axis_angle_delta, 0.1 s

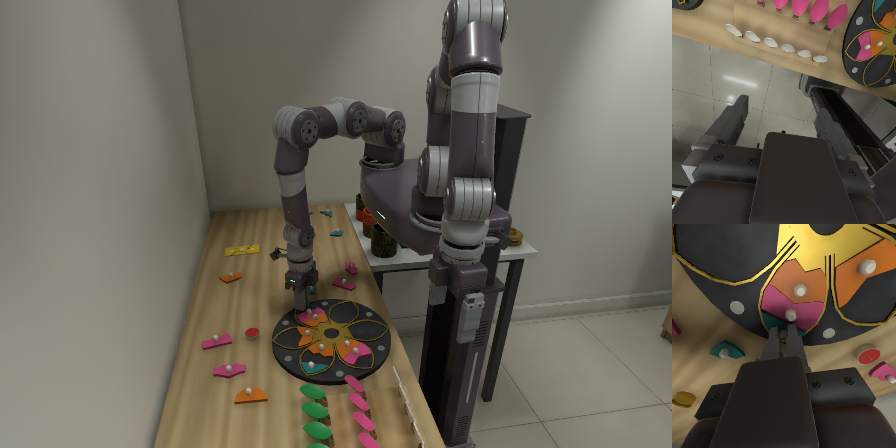R 337 -25 839, -1 0 -100, 61 79 0, 12. L 142 408 1097, 0 0 -100, 0 -100 0, 94. Base. Camera 484 931 1574, -22 -87 -45, -97 25 0

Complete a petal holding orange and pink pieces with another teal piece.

right position: 0.0 0.0 -0.3; gripper: 0.8
left position: 0.0 0.0 0.0
base: 0.0 0.0 0.0
